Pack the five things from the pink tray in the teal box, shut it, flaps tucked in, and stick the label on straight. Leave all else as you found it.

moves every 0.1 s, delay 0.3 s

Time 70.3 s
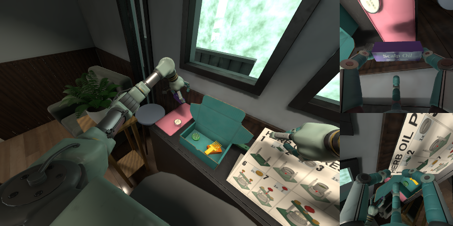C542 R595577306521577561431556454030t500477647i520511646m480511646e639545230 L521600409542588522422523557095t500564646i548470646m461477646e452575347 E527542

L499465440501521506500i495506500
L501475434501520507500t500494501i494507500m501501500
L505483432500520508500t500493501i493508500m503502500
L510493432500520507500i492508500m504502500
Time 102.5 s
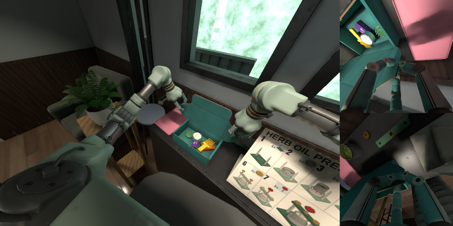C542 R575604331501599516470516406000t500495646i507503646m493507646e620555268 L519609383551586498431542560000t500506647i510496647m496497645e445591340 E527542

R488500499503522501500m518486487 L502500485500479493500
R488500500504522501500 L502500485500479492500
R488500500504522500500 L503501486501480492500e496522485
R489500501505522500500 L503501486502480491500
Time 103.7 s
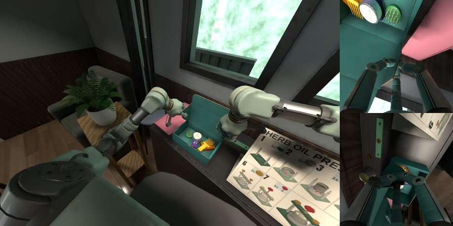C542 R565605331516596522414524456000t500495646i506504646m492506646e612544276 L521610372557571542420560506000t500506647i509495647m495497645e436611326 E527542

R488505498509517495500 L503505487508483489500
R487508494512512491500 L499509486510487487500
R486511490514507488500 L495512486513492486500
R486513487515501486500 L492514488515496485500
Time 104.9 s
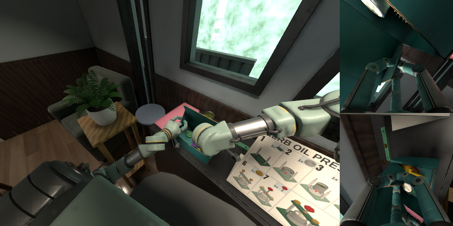C542 R556614327548573548417556496000t500495646i506503646m491505646e589537291 L518618364557522579455589508000t500506647i509495647m495497645e427634289 E527542

hold
hold
hold
Rt500509495i490495494m510493494
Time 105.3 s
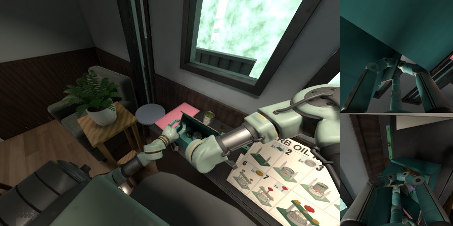C542 R555617325552565556424565496000t500495646i506503646m491505646e581537294 L517621363559509580462591518000t500506647i510496647m495497645e425636281 E527542

R500499499t500501500i499500500m501500500
Rt500499500i501501500m499501500
Rt500498500i502502500m498501500
Rt500497499i503502499m497502499
R500499499t500490500i506504500m494504500
Rt500482499i515509500m487508500
Rt500475498i523514500m481511500
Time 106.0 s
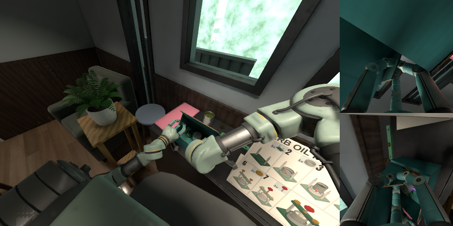C542 R555617325552565556424565496004t500492647i508504646m489506647e580537294 L517621363559509580461590518000t500506647i510495647m495497646e424636281 E527542

Rt500473499i531519498m477513500
Rt500481501i519512500m484509500
Rt500490501i508505500m492505500
hold
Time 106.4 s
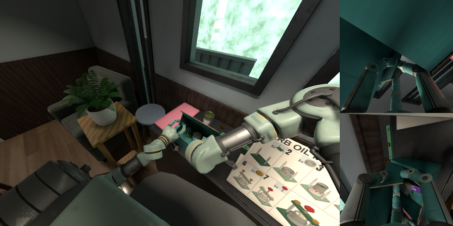C542 R555617325552565556424565496034t500475646i521512646m478513647e580537294 L517621363559509580462591518000t500506647i509495647m495496646e424636280 E527542

Ri498499501
hold
R501498498
hold
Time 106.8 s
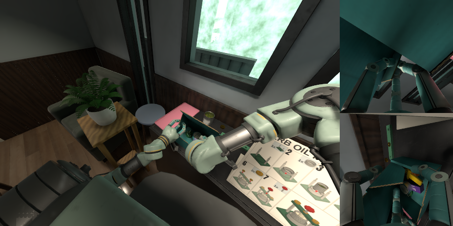C542 R555617325552565556424565496071t500457646i538522646m463522647e580537294 L517621363559509580462591518000t500506647i509495647m495496646e425636280 E527542

R498496494
R492493488e490494502
R487488478500501501500e486486502
R486483467498502504500
R486477460496503509500
R486470456493505514500
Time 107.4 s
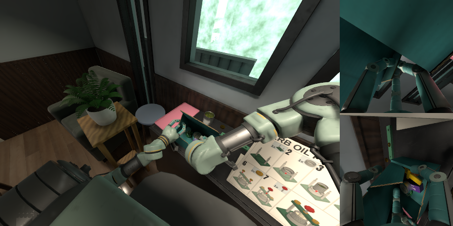C542 R554616323552565556424565496071t500456646i538522647m463522647e579536294 L517621363559509580462591518000t500506647i509495647m495497646e424636280 E527542

R481463467492508517500e516467485 L501500498
R473457486492510518500e516470484
R464452505492512518500e510475487
R458450517492512518500
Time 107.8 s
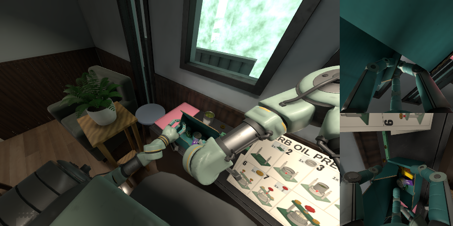C542 R549609312548571552419558496071t500456646i537522647m463522647e576527293 L517621363559509580462591518000t500505647i509495647m495496646e425636281 E527542

R458450524492513517500
R460451531493512516500
R469456540496511514500
R481465550499510511500e492504504
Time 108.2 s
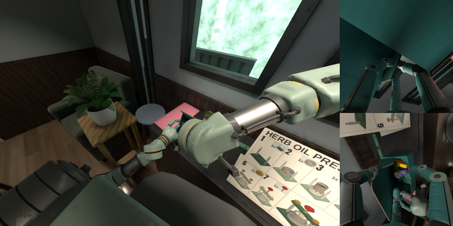C542 R538595310538584539409541503071t500456646i537522647m463522647e579517288 L517621363559509580462591518000t500505647i509495647m495496646e424636281 E527542

R494475559501508507500e493514509
R504483564503507504500e492521512
R510487567504506502500
R513489567505505501500
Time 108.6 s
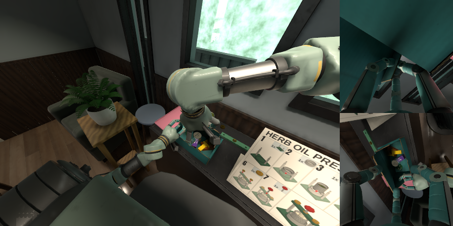C542 R527581323529591529404526513071t500456646i537522647m463522647e576513287 L517621363559509580462591518000t500505647i509495647m495496646e425636280 E527542

R513496561504505500500
R512506550504504500500
R506516531
R498521510
